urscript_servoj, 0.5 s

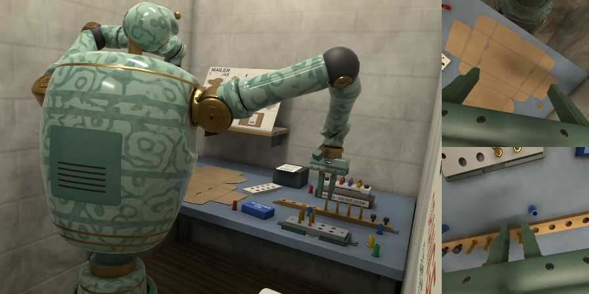R joints 33 118 -55 112 124 -63 33, 294 -558 883, -1 2 -100, 30 95 1, 20. L joints 141 11 -96 108 157 -97 121, 348 -15 1093, 0 0 -100, 0 100 0, 110. Torso joints 257. Base. Camera -804 -456 1203, 96 21 -18, 23 -97 7
servoj([0.5762, 2.0526, -0.9646, 1.9625, 2.1665, -1.1055, 0.5772]) # right
rq_move(210) # right
servoj([2.4528, 0.1908, -1.6835, 1.8835, 2.7394, -1.6910, 2.1130]) # left
rq_move(0) # left
set_torso([0.257])
set_base([0.000, 0.000, 0.0000])

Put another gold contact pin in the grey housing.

servoj([0.4973, 1.9256, -0.7876, 1.8132, 2.1839, -1.2467, 0.6292]) # right
servoj([2.4519, 0.1906, -1.6839, 1.8822, 2.7404, -1.6917, 2.1123]) # left
set_base([0.000, 0.000, -0.0003])
